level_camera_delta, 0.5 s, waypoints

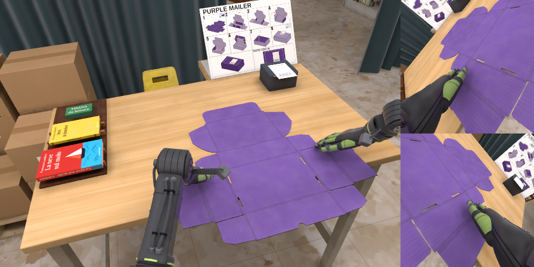R 397 653 605, 10 99 -13, -56 17 81, 29, tips 56 103 75, 26 143 97, 5 151 104, -18 144 97, -40 123 85. L -56 651 492, -2 98 -17, -14 -17 -98, 28, tips 56 -104 74, 27 -143 97, 6 -151 104, -18 -145 97, -40 -123 85. Base. Camera 1461, -4 64 76, 100 6 0

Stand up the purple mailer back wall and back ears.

R499507500496498498496t500500501i500500500m505493507r500500501l500501500 L501504502497502500499t500500500i500500500m502502502r500500500l500500500 B503500500
